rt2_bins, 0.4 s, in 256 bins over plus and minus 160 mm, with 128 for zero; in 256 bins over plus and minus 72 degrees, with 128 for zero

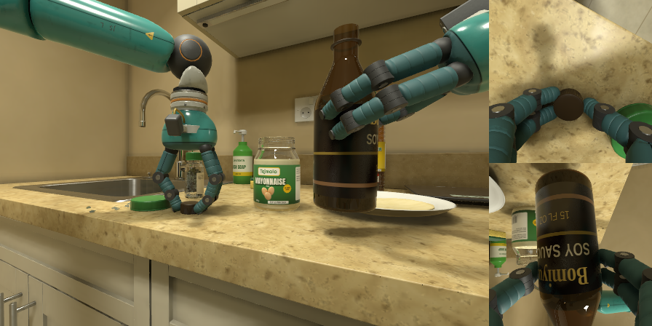R 459 59 128, 18 90 -40, -98 19 0, 56, tips 0 -38 145, 12 34 146, -12 36 146. L 469 300 17, -1 0 -100, -38 93 0, 24, tips 0 21 145, 12 -19 147, -12 -21 146. Camera 178 42 86, 88 47 -1, 47 -88 0

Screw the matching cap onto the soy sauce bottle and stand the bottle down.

0 128 128 128 128 128 128 172 128 128 128 128 128 128 128 128 128 128 128 128 128 128 128 242 128 120 123 128 136 125 128 135 125
